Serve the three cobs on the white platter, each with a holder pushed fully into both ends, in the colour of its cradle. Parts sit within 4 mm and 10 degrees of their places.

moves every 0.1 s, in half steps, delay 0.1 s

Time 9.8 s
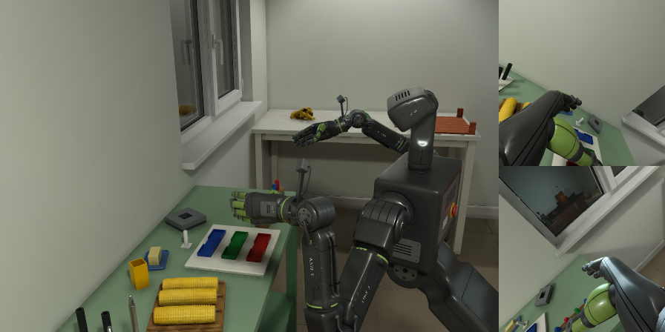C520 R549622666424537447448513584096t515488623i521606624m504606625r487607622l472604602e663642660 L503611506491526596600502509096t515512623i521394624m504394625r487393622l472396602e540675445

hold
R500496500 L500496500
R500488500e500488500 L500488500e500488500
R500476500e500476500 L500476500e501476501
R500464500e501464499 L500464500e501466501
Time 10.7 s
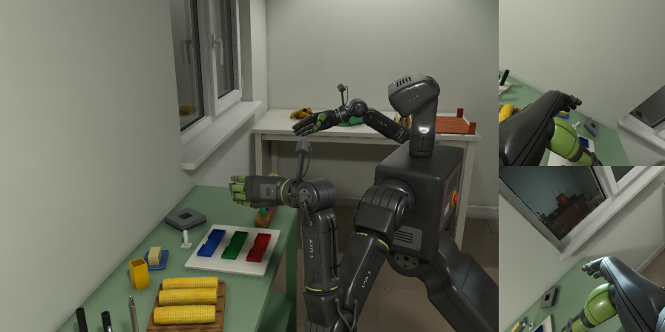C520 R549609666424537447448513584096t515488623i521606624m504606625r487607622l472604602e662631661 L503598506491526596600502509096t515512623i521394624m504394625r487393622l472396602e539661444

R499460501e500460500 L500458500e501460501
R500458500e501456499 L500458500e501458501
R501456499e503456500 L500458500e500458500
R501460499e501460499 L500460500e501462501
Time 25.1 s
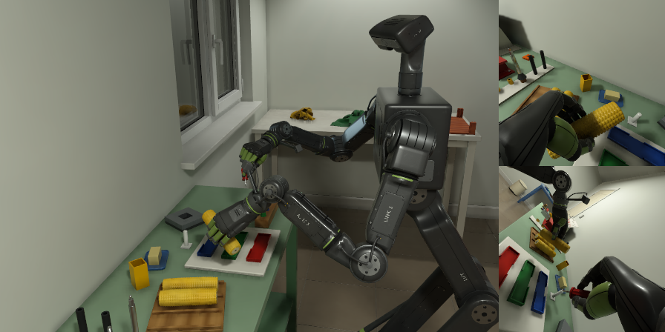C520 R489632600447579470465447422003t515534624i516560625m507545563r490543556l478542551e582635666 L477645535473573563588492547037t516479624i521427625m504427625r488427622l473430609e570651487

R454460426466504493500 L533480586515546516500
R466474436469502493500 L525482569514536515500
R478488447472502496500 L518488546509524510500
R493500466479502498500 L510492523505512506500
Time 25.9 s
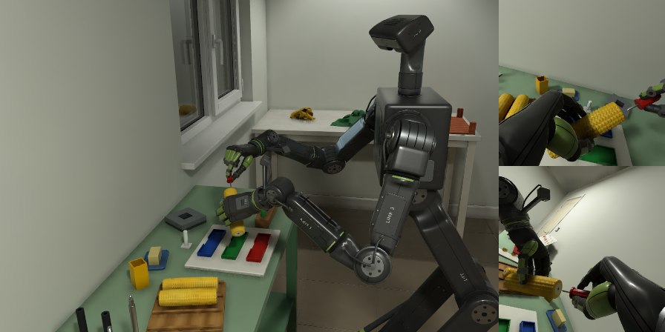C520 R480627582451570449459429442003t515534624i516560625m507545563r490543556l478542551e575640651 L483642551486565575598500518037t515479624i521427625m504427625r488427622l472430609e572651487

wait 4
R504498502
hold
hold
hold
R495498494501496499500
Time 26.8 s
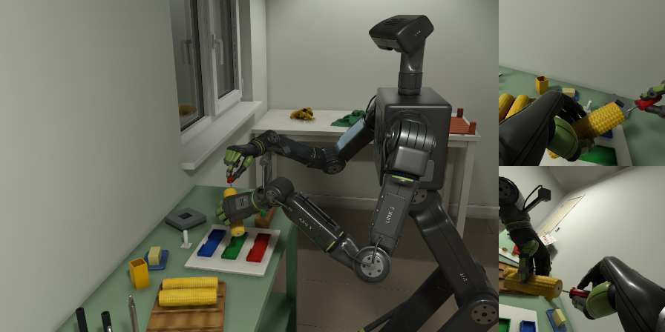C520 R481627582451571449459429442003t515534624i516560625m507545563r490543556l478542551e575640651 L483642551486565575598500518037t515479624i521427625m504427625r488427622l472430609e572651487

R488498490503494497500 Lm501508497l499501500
R492500488
R499502490501498499500
R503500494
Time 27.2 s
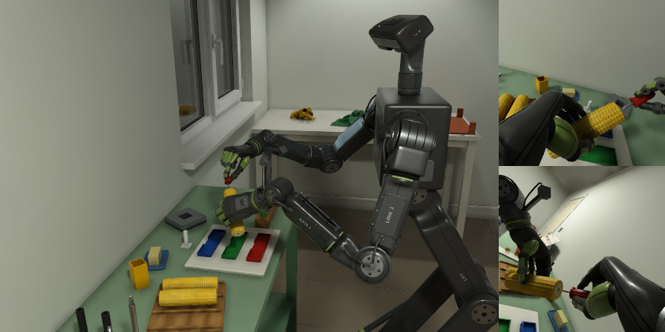C520 R479628580454572448460431440003t515534624i516560625m507545563r490543556l478542551e572638650 L483642551486565575598500518037t515479624i521427625m504427625r488427622l472430610e572651487

hold
hold
hold
R504498499
R506500497500502503500
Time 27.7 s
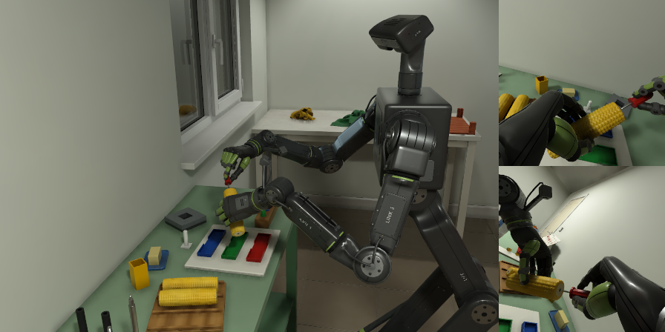C520 R479628579454572448460431440003t515534624i516560625m507545563r490543556l478542551e572638649 L483642551486565575598500518037t515479624i521427625m504427625r488427622l472430610e572651487

R506502495
R505502493
R503502494
R503502494
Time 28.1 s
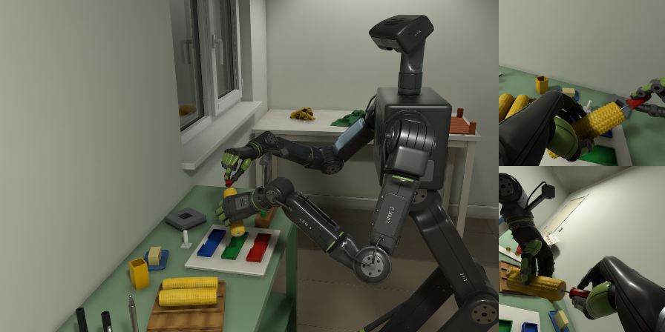C520 R479629578453572449460431440003t515534624i516560625m507545563r490543556l478542551e572639649 L483642551486565575598500518037t515479624i521427625m504427625r488427622l472430610e572651487

hold
hold
hold
R504500499499502501500
R506502497496504501500
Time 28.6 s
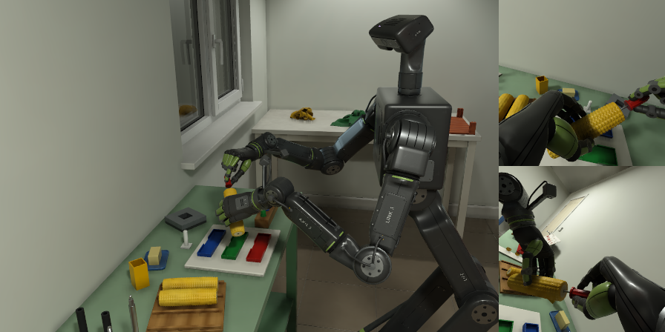C520 R479629577452571449460430441003t515534624i516560625m507545563r490543556l478542551e573640648 L483642551486565575598500518037t515479624i521427625m504427625r488427622l472430610e572651487

R507506493494506503500
R509510492491506502500
R509514489490508504500
R510514488488510505500 Lt500472492i500515496l501502500
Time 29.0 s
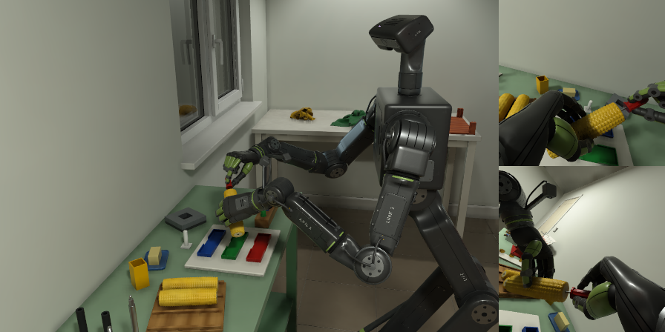C520 R480631576448567447458426447003t513535624i516560625m507545563r490543556l478542551e577644646 L483642551486565575598499519037t514479624i521427625m504427625r487427622l472429610e572651487

R512514489487508504500
R507510493490504501500
R501500499501496499500
R497494500513490496500
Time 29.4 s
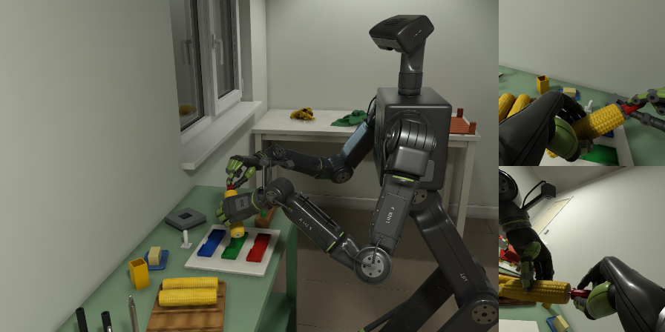C520 R481632575445563445458423452003t512535624i516560625m507545563r490543556l478542551e580646645 L483642551486565575598500519037t513480624i521428625m504427625r487427622l472429610e572651487

R493488501519486494500
R494488503519488494500 Lt503471492i500514497
R497490503510492496500
R501494501504498499500
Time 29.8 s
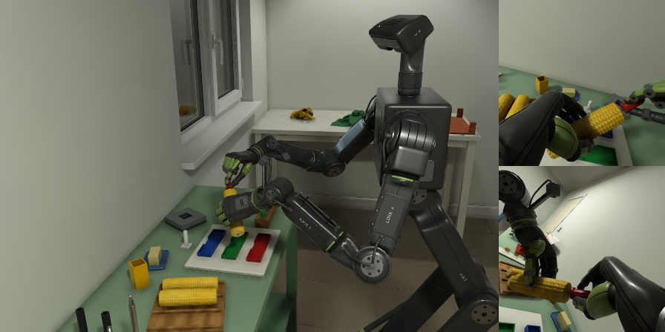C520 R480630576453572449460431440003t514534624i516560625m507545563r490543556l478542551e573640647 L483642551486565575598500518037t514479624i521428625m504427625r488427622l472430610e572651487

hold
hold
Rt504521492i504480492
R504494504t501507498i501493498
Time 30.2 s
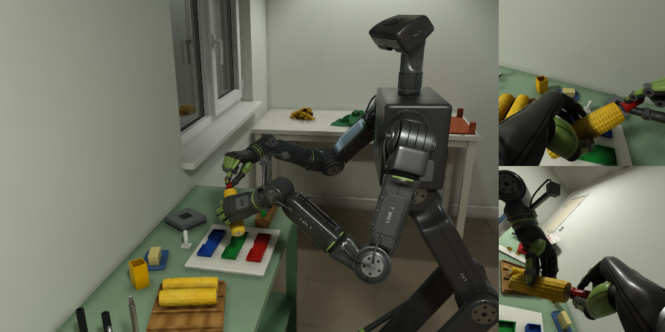C520 R480630576453572449459431440003t515534624i516560625m507545563r490543556l478542551e573640648 L483642551486564575598500518037t514479624i521428625m504427625r488427622l472430610e572651487

R505488512t500499500i499501500
R506480521t499497500i499503500 L503498500499500501500
R508468539501498501500t499495500i499505500 L503498500496502504500
R516466553504498502500t499491500i499507500m500499505r500498504l500498504 L503494506491506511500
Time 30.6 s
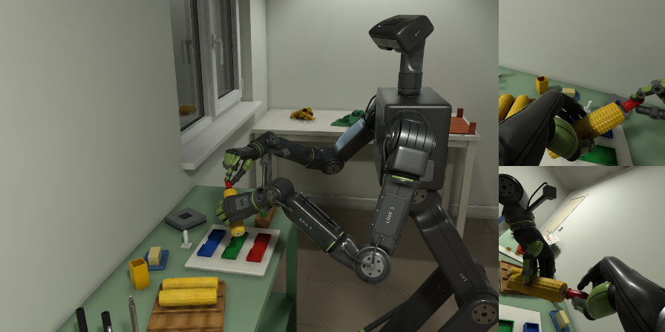C520 R481627580453572449460431439008t515531624i516563625m507545563r490543556l478542551e573639651 L483642551486565574598501518037t515479624i521428625m504427625r488427622l472430610e572651487

R524478568510496505500t500493500m500499504r500499504l500499503e518490543 L504490510482512519500
R533498578515492508500m500499505r500498507l501498506 L505488514475516526500
R542516584519490509500t501499500i500501500r500500504l501500503 L506488516470518530500
R546524588524490511500i500501500m500498504r500500504l500500503 L508488517467520533500
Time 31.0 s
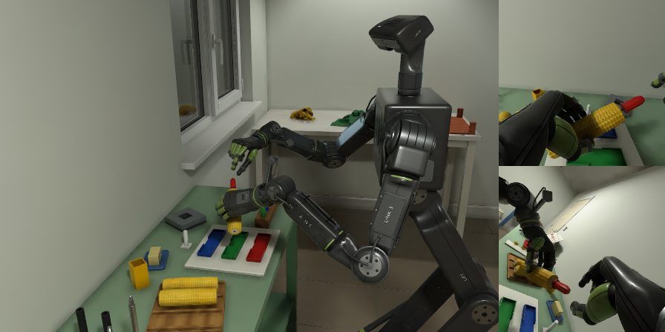C520 R487626597451575455466436431016t515525624i515568625m507543568r490541562l478540556e580636662 L483641554481575564598521505037t515479624i521428625m504427625r488427622l472430610e570650484

R547528590525490510500m500498504r500500502l500500502 L506488519469522534500
R547530590525488510500r500500502 L506488519469522534500
R546530588525488512500m500500502 L506488516467522533500
R546530588525488512500r500500501l501500501 L506490516467522533500
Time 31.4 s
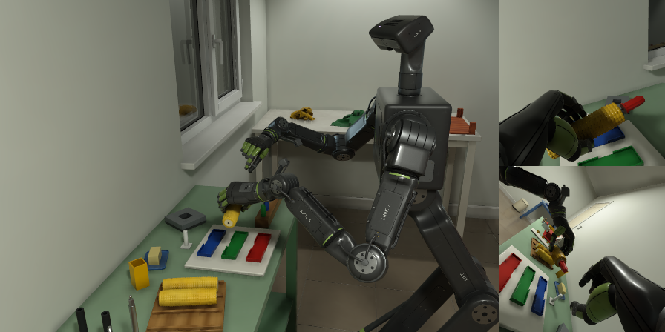C520 R497633617448578465478448417016t515525624i515569625m507541572r490541564l478540558e593633674 L484639557470583547588543481037t515479624i521428625m504427625r488427622l472430610e567647480

R547530590526490511500m500501501r500499501 L508492517469522534500
R547530590525490510500m500501501 L508492514469522534500
R547532587525488510500r500499501l500499501 L508490514469522534500
R549536586526488511500m500501501 L508490514469520534500
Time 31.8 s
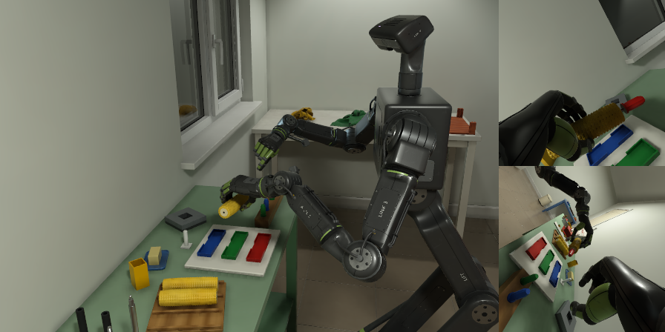C520 R508640638444579476489464407016t515525624i515569625m507542573r490540566l479539559e606629682 L485638560455583533570555455037t515479624i521428625m504427625r488427622l472430610e564643477

R552540583526490511500 L509494516467520533500
R552540580526490511500m499501501 L508496517467522533500
R550538581526490511500 L506496516467522533500
R550540581525488510500m500501501 L507500513467522533500
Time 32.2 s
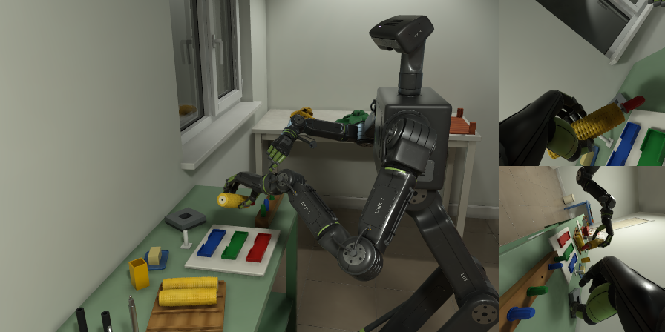C520 R519649657438577487499482402016t515525624i515569625m506543573r490540566l478539560e619624687 L485637564439577520547555431037t515479624i521428625m504427625r488427622l472430610e560640474

R549538577524490511500 L508500514469522534500
R545534570522490509500 L508500514469522534500
R533524551517494506500 L508502514467522533500
R520514528511496503500 L507502513467522533500
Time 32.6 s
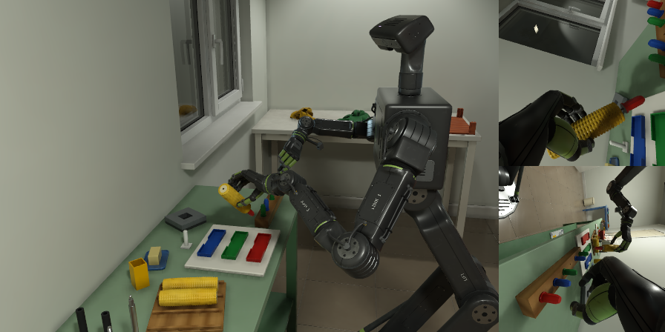C520 R528656672433574494507497400017t515525624i515569625m507544574r490540566l478539560e628622688 L486638567424563514520544412037t515479624i521428625m504427625r488428622l472430610e557636472

R509506510 L505502512469522534500
L508504512469522534500
L508504512467522533500
L507502513467522533500
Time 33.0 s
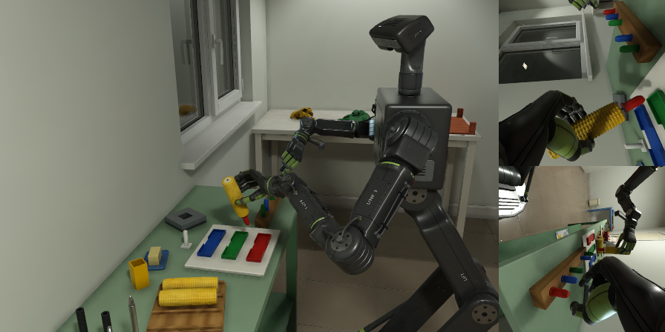C520 R529657674433574495507500400017t515525624i515569625m507544574r490540566l478539560e629621688 L487638571412545514496522403037t515479624i521428625m504427625r488428622l472430610e553631470

L505502512470520533500
L505502509472518529500
L505500506481514520500
L503500503488508514500
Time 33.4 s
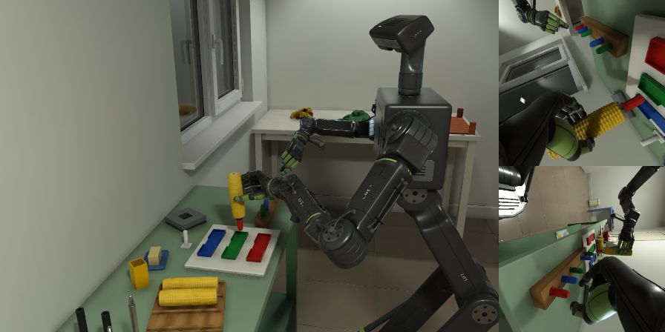C520 R529657674433574495507500400017t515525624i515569625m507544574r490540566l478539560e629621688 L487639573406529518481499402037t515479624i521428625m504427625r488428622l473430610e549627470

L503498500494504505500
hold
hold
hold
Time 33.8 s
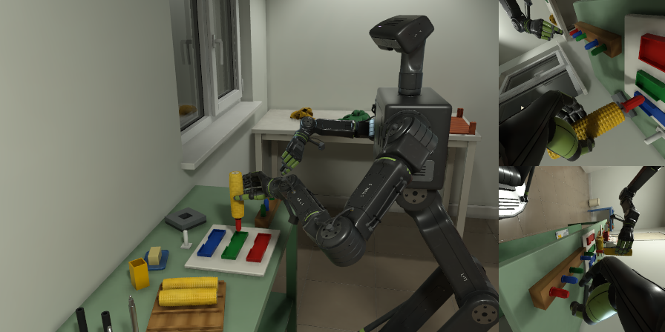C520 R529657674433574495507500400017t515525624i515569625m507544574r490540566l478539560e629621688 L487639574406527519479496402037t515479624i521428625m504427625r488428622l473430610e548626469

Lm500507499
hold
R500496497
hold
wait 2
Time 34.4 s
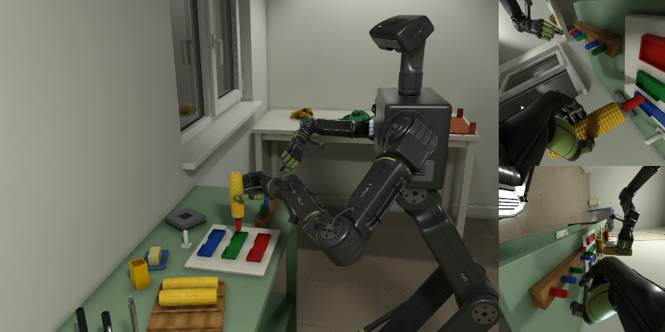C520 R529657674433574495507500400017t515525624i515569625m507544574r490540566l478539560e629621688 L487639574406527519479496402037t515479624i521427625m504427626r488428622l472430610e548626470

R496506496 L503502497
R490516495 L503506497
R482528495 L501512499500500503500
R479536495 L500518497
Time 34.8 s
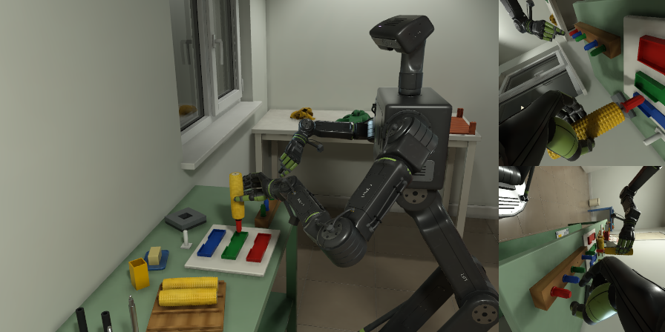C520 R526661673433574495508500400017t515525624i515569625m507544574r490540566l478539560e626624687 L487640574406527519479496402037t515479624i521427625m504427626r488428622l472430610e549627470

R485536495 L502522496
R492532497 L503520497
R497528497e493508493 L503520497501500501500
R501524499 L502516496
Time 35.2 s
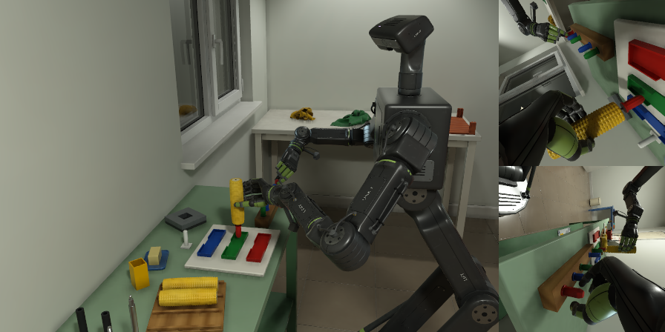C520 R523669673433574495507500400017t515525624i515569625m507544574r490540566l478539560e623627684 L487646573405526519479496402037t515479624i521427625m504427626r488428622l472430610e552630470

R503518497 L503512497
R503512497 L503508497
hold
L501498499
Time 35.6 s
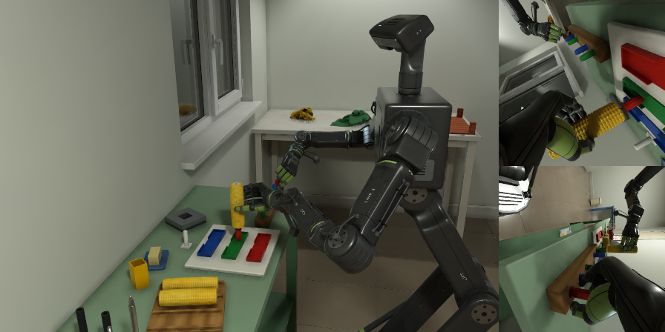C520 R523672673433574495507500400017t515525624i515569625m507544574r490540566l478539560e623628683 L487648573405526519479496402037t515479624i521427625m504427626r488428622l472430610e553631471

hold
hold
Rt500505500i500495500
hold
Rt500505500i500495500
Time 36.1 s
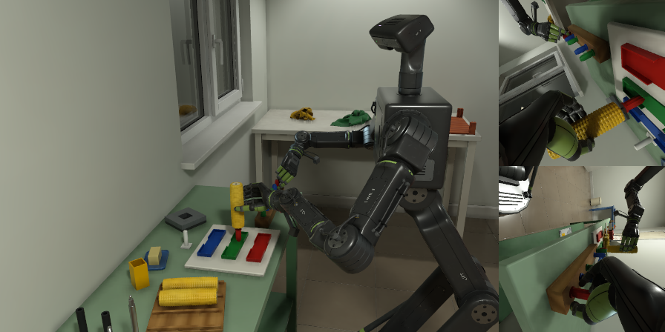C520 R523672673433574495507500400014t515527624i515567626m507544574r490540566l478539560e623628683 L487648573405526519479496402037t515479624i521427625m504427626r488428622l472430610e553631471

Rt500505500i500495500 Lt499472492m501508498
Rt500504500i500495500
Rt500504500i501494500
Rt500501500i500498500
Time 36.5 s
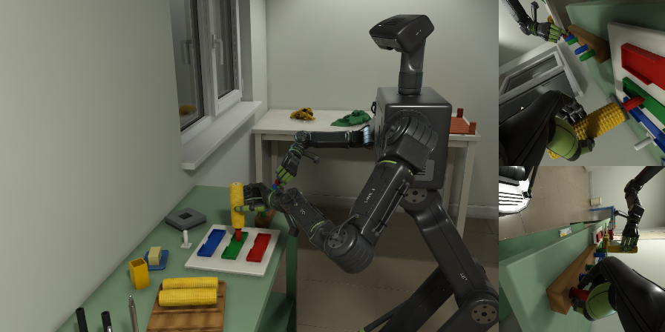C520 R523672673433574495507500400006t515532625i515562626m507544574r490540566l478539560e623628684 L487648573405526519479496402037t515479624i521427625m505427626r488428622l473430610e553631471

Rt501512496i502487495m500500499r500500499l501501499
Rt502524491i504476490m500500497r500500497l501500497
Rt503532485i506469484
Rm500500497r500500497l501500497
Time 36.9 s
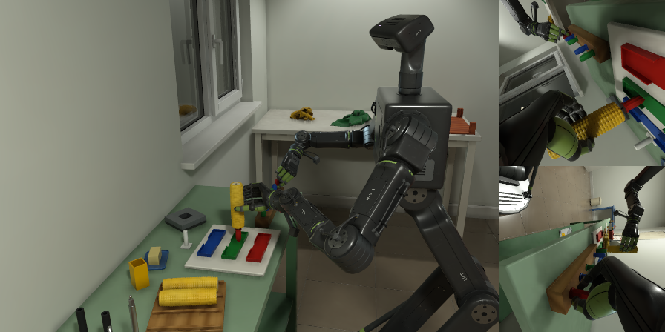C520 R523672673433574495507500400003t515534624i516560625m507544572r490540564l479539558e623628683 L487648573405526519479496402037t515479624i521428625m505427626r488428622l473430610e553631471

R500492497t504532485i507468484m500500497r500500497l501501497
R500484497t504532485i506467483m500500497
R501472499m500500497r500500497l500500498
R503462497t504533484i507466482m500500497r500501497l500500498
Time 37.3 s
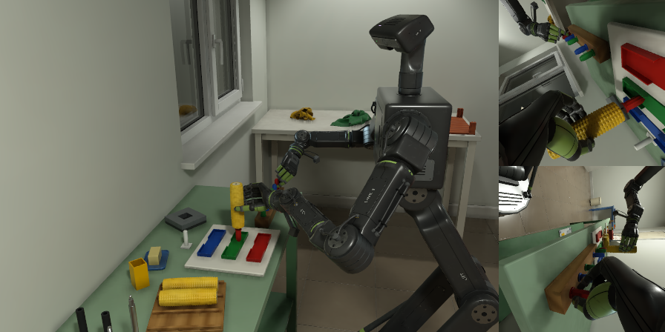C520 R523670673433574495507500400002t515535624i516560625m507544569r490540561l479540555e623627684 L487648573405526519479496402037t515479624i521428625m505427626r488428622l473430610e553631471

R500454492m500500497l500500498
R495446483500498500500m500500497r500501498l500501498
R487436468m500500497r500501498
R484426455500496500500
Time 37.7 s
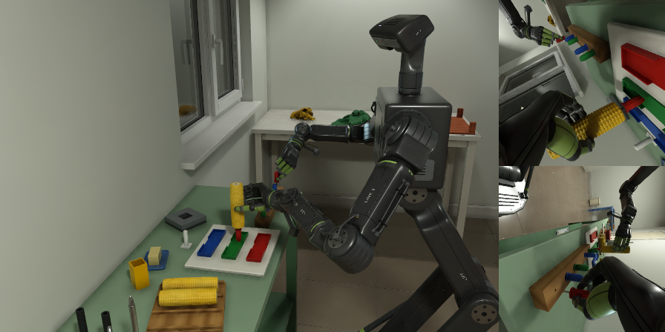C520 R522660671433574494508500400002t515535624i516560625m507544565r490541558l479540552e622624687 L487648573405526519479496402037t515479624i521428625m505427626r488428622l473430610e553631471

R481420444501494501500m500501498r500501499l500501499
R480418440500494500500
R480418440500494500500
R479418438499494501500r499501499
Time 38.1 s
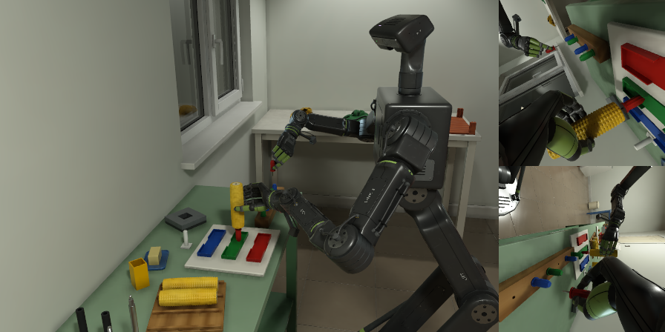C520 R518643659434575492512500401003t515535624i516560625m507545563r490542557l478541551e615620689 L487648573405526519479496402037t515479624i521428625m505427626r488428622l473430610e553631471

R476422435499496501500
R476430432500496500500
R474442424500494500500
R471454415499494501500
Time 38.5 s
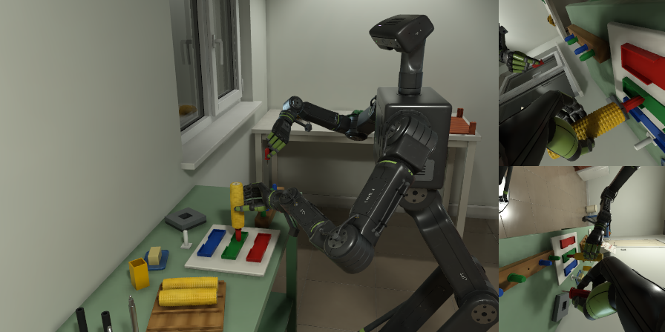C520 R512627644434575490515500401003t515535624i516560625m507545563r490542556l478541551e601619687 L487648573405526519479496402037t515479624i521428625m505427626r488428622l473430610e553631471

R469464409499494501500
R469470407500494500500
R466470407500494500500
R467470408499496501500
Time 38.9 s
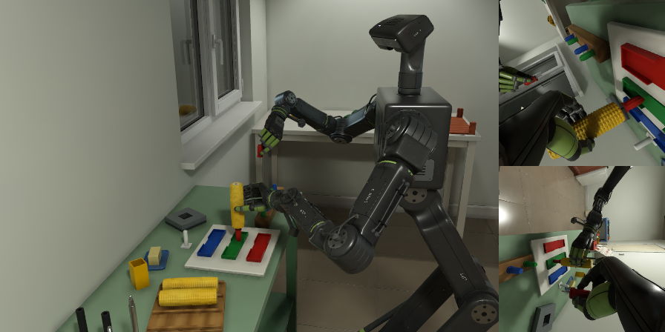C520 R504620625435575487520500402003t515535624i516560625m507545563r490542556l478541551e583620679 L487648573405526519479496402037t515479624i521428625m505427626r488428622l473430610e553631471

R469472409499496501500
R470476411500494503500
R472482417500494503500
R474488424500496500500
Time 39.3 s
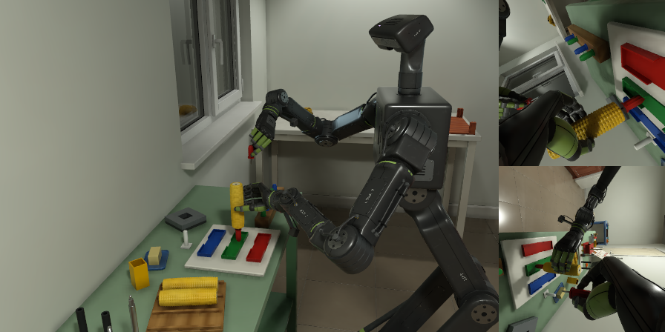C520 R497615605435574485523500403003t515535624i516560625m507545563r490542556l478541551e568619669 L487648573405526519479496402037t515479624i521428625m505427626r488428622l473430610e553631471

R477496434500496500500
R480504440499494501500
R480508443499494501500
R480508443499494501500
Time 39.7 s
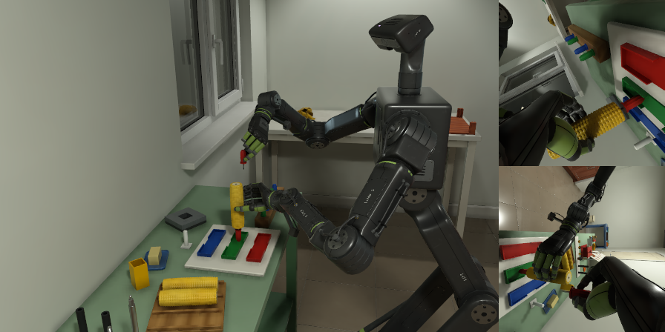C520 R491615590436575482527500404003t515535624i516560625m507545563r490542556l478541551e560618659 L487648573405526519479496402037t515479624i521428625m505427626r488428622l473430610e553631471

R483506445
R485504451500496500500
R489502464
R494500476500498500500
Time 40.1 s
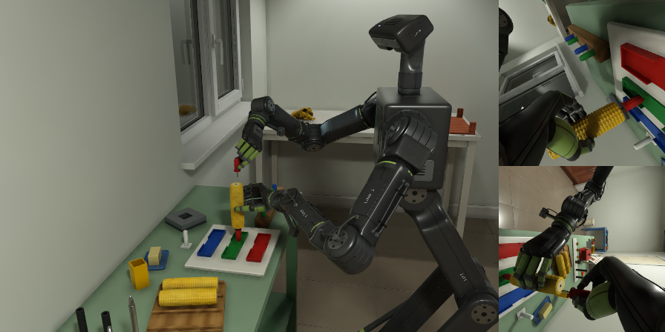C520 R486617578437575480530500405003t515535624i516560625m507545563r490542556l478541551e555617651 L487648573405526519479496402037t515479624i521427625m505427626r488428622l473430610e553631471

R499500490
R501498499
hold
hold
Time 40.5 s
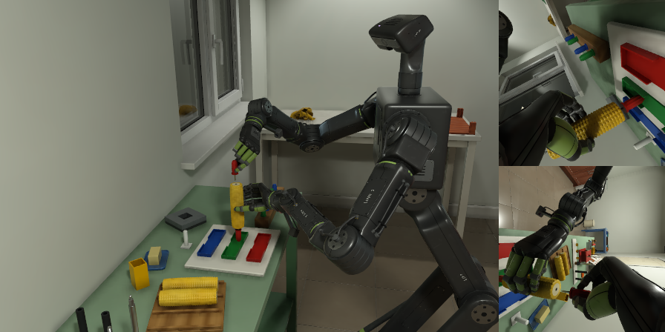C520 R485617576437575480531500405003t515535624i516560625m507545563r490542556l478541551e554617650 L487648573405526519479496402037t515479624i521428625m505427626r488428622l473430610e553631471

hold
hold
R503498503
R504498504
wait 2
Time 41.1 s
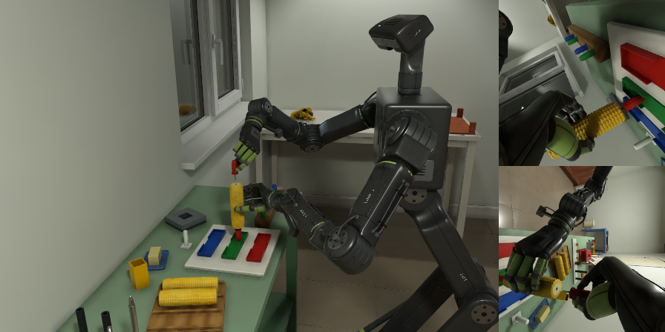C520 R486617577437575480531500405003t515535624i516560625m507545563r490542556l478541551e554617650 L487648573405526519479496402037t515479624i521428625m505427626r488428622l473430610e553631471

Lm500508497l501501499
hold
R504500502499500501500
R504504502494500503500
R504506502
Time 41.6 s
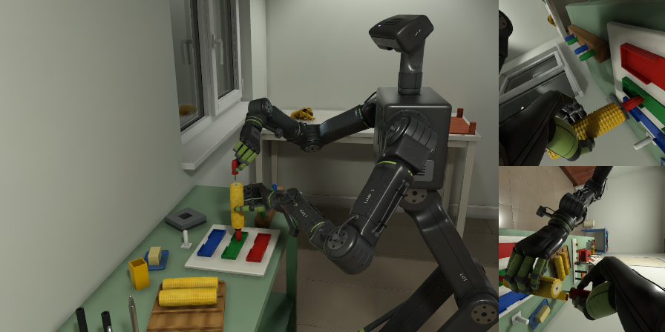C520 R486618577436574479531499405003t515535624i516560625m507545563r490542556l478541551e555618651 L487648573405526519479496402037t515479625i521428625m505427625r488428622l473430609e553631471

R506506500497500503500
R506504500
R504502502
R501502501t505533484
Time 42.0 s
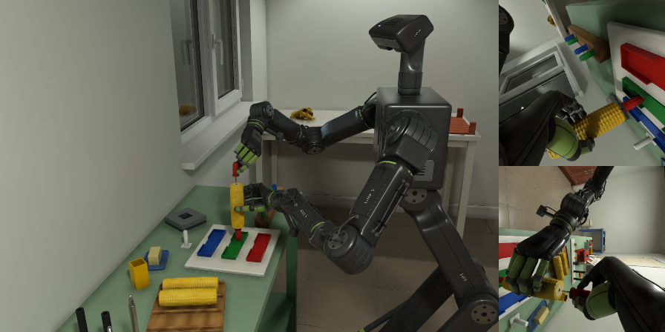C520 R486619576435573477531498405003t515535624i516560625m507545563r490542556l478541551e556620651 L487648573405526519479496402037t515479625i521428625m505427625r488428622l473430609e553631471

R501504501
R503506500
R503506500
R503504500 Ll499500500
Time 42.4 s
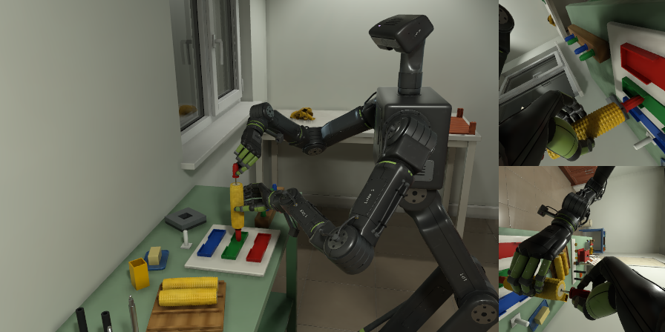C520 R486621576435573477531498405003t516535624i516560625m507545563r490542556l478541551e557621651 L487648573405526519479496402037t515479625i521428625m505427625r488428622l473430609e553631471

hold
hold
R503498503
hold
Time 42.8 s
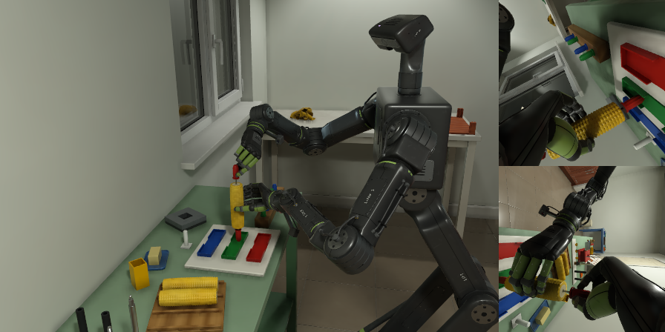C520 R486621576435573477531498405003t516535624i516560625m507545563r490542556l478541551e557621651 L487648573405526519479496402037t515479624i521428625m505427625r488428622l472430609e553631471

R503500500
R503502500
R503506500497500497500
R501510501490500495500
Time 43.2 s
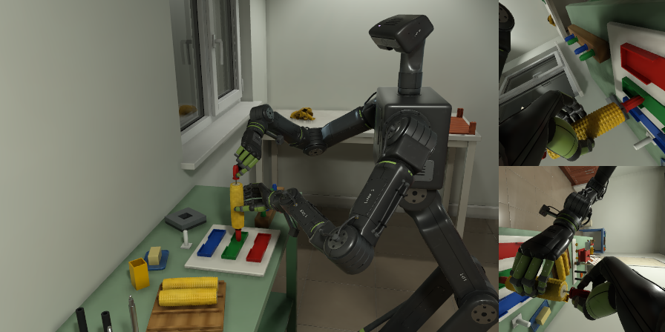C520 R486622577435573477531497405003t516535624i516560625m507545563r490542556l478541551e557622651 L487648573405526519479496402037t515479624i521428625m505427625r488428622l472430609e553631471

R501518501487500495500
R503526503490500495500
R501530504492500497500 L501502501
R500530503492500497500 L503512500
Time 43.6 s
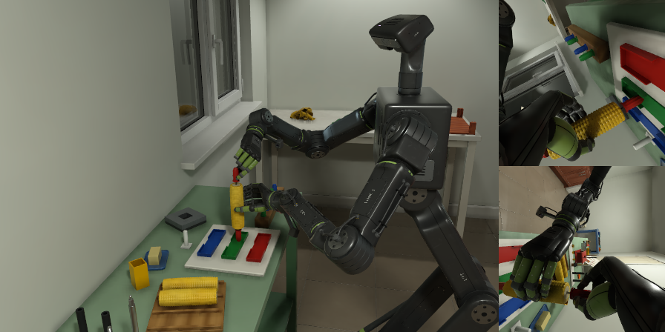C520 R486625577437572471531489405003t513535624i516560625m507545563r490542556l478541551e560625651 L487648573405526519479496402037t515479625i521427625m505427625r488428622l472430609e554632471

R500534506496500496500 L503514500
R498538507496500496500t511533484 L503512500
R498534507
R498536507500500497500t508532484
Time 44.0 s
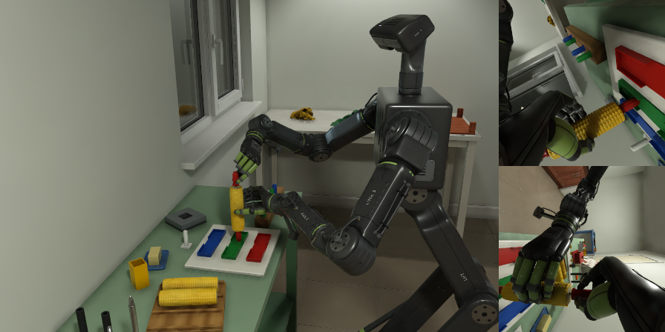C520 R486628577438571467531483406002t510536623i516560625m507545563r490542556l478541551e562628651 L487651573405525519479497402037t515479625i521428625m504427625r488428622l472430609e555633471

R497534506502500496500
hold
hold
hold
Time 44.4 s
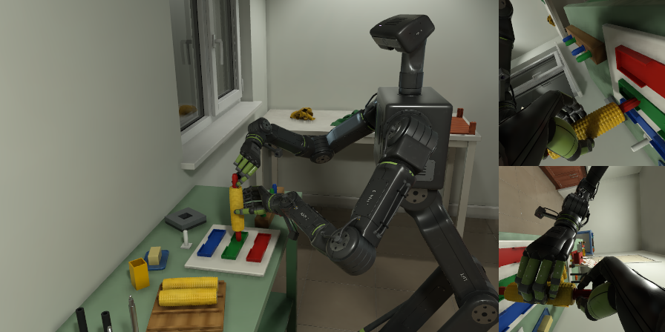C520 R486630577438571466531482407001t508537622i515561625m507545563r490542556l478541551e563629651 L487651573405526519479497402037t515479624i521427625m504427625r488427622l472430609e554633471

R500512500507500499500
R502504496511500500500
R503496494513500502500
R505492493513500502500
